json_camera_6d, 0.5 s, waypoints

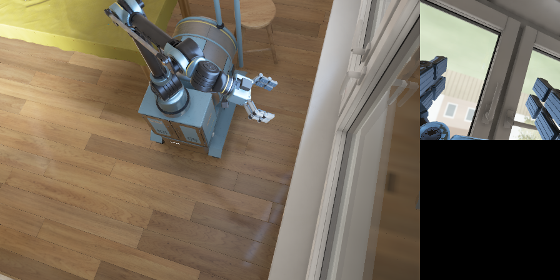R 213 -128 1177, 91 30 27, 16 -88 44, 120. Camera 2367, -12 -37 -92
{"arm": {"position": [0.213, -0.128, 1.177], "rotation": [-0.376, 0.358, 0.855, 0.160, -0.883, 0.440], "gripper": 0.120}}

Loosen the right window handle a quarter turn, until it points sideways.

{"arm": {"position": [0.305, -0.192, 1.137], "rotation": [-0.042, 0.363, 0.931, 0.149, -0.919, 0.366], "gripper": 0.120}}
